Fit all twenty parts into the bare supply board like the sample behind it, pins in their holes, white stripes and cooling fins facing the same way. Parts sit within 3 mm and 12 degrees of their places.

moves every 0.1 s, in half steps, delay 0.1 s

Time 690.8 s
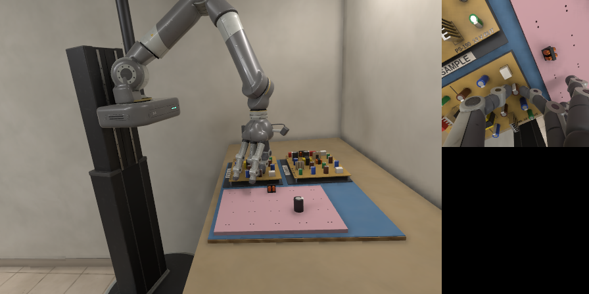C515 R525578459495600495441493419014t500481676i530605671m500518678r470606671e491427503

Rt500496500m500503500
hold
Rt500497500i500505497r500504497
Ri500512492r500511492
Ri500515490m500501500r500514490
Ri500512491r500512491
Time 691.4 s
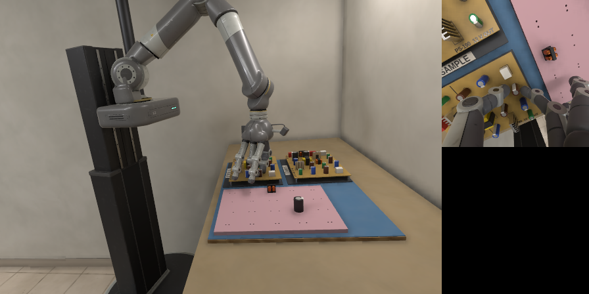C515 R525578459495600495441493419021t500477676i530613666m500520678r470613666e491427503

R500498498i500508493r500508494
R500488498i500505496r500505496
R500476500
R500464500r500501499
R501462496500498500500t500497500m500503500
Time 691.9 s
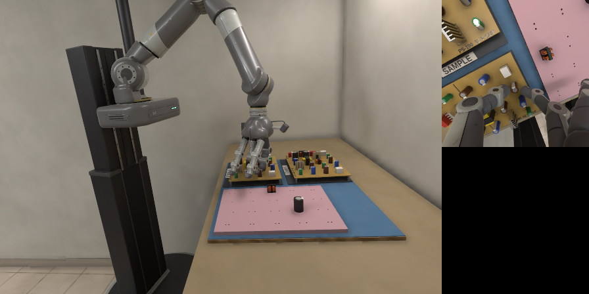C515 R525575459496600494441493419022t500477676i530624657m500521678r470624657e489426503

R506476475498484500500
R510492450498470502500r500502498
R517500422496454503500i500500499
R518502406494444501500
R516500416496450501500i500501499
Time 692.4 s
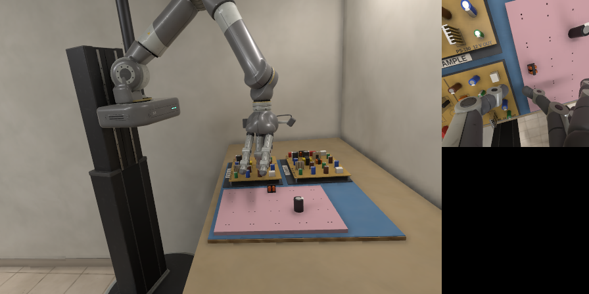C515 R528570446497600491466490406027t500474676i530623658m500524678r470623659e488424498

R512500437496462501500
R508504466498480500500
R504510489498494498500
R500512498
R498510500500500500500
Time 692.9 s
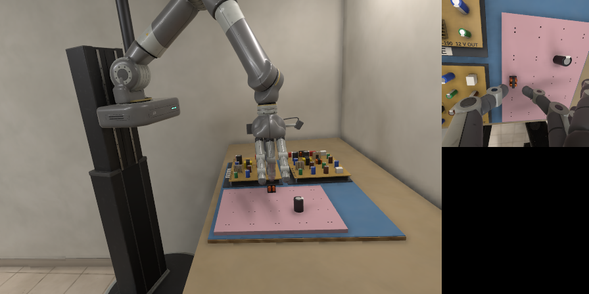C515 R531572434499599488489488401027t500474676i530625657m500524678r470623659e489426487

hold
hold
R500500502
hold
hold
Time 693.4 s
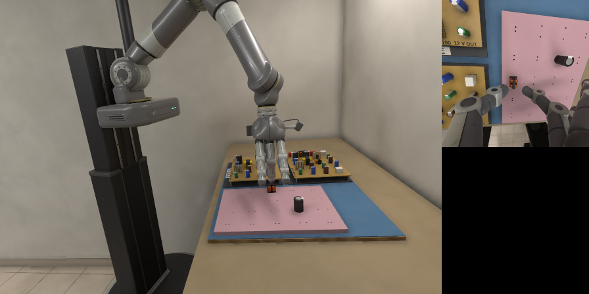C515 R530573434499599488489488401027t500474676i530625657m500524678r470623659e489427487

hold
R500510500
R500520500
R500528498
R500530498t500505500m500495500r500502498
R498526500t500506500m500494500
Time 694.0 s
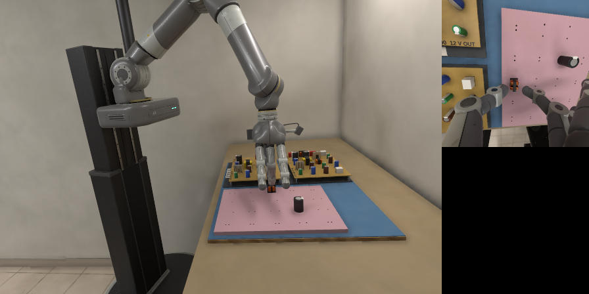C515 R531577434498599488489488401027t500474676i530625657m500524678r470623659e491429486

R500516500m500494500
R500510500t500502499m500497499r500502498
Rt500504498i500495505m500493497r500499500
Ri500493506r500496503
Rt500504499i500493506r500496503
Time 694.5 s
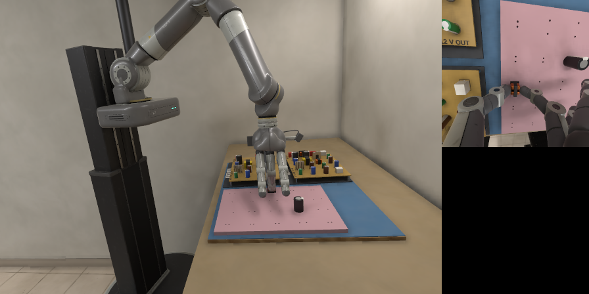C515 R530581434499599488489488401017t500479676i530624657m500519678r470621660e493432485

Ri500492506r500498502
Ri500493506
R500498500i500493505r500501499
R500490500
R500476502
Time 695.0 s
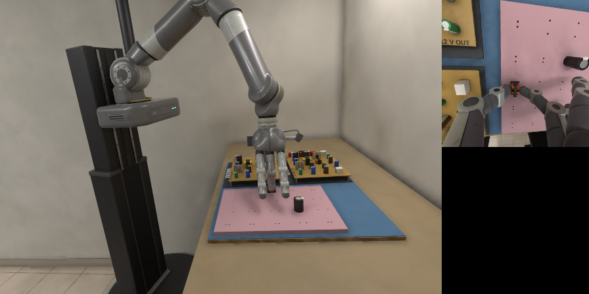C515 R530581434499599488489488401016t500479676i530613667m500518678r470614666e493432485

R499450506i500498501r500497502
R497430517
R492438546i500497501r500496503
R489460575
R487482600i500497501
